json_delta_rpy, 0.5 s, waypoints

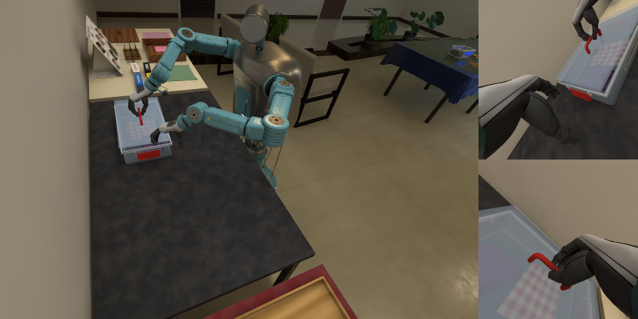R 675 -35 142, 9 -2 -100, 100 0 9, 5, tips 15 37 124, 23 57 125, 6 57 125. L 594 246 163, 10 -5 -99, -90 42 -11, 88, tips 15 4 125, 24 -99 125, 6 -98 125. Base. Camera 702 1036 850, -36 -62 -69, -91 39 12

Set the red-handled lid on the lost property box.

{"right": {"position": {"x": 0.4, "y": 0.3, "z": -3.1}, "grip": 0.00, "thumb": {"thumb_x": 2.7, "thumb_y": 18.1, "thumb_z": -7.0}, "index": {"index_x": -2.0, "index_y": -10.2, "index_z": -4.0}, "middle": {"middle_x": -0.4, "middle_y": -8.4, "middle_z": -4.0}}, "left": {"position": {"x": -0.3, "y": 0.3, "z": 0.0}, "thumb": {"thumb_x": -0.1, "thumb_y": 0.4, "thumb_z": -0.9}, "index": {"index_x": 0.0, "index_y": -0.1, "index_z": 0.0}, "middle": {"middle_x": 0.0, "middle_y": 0.2, "middle_z": 0.0}}, "base": {"forward": -0.1, "left": 0.1, "turn_left": 0.0}}
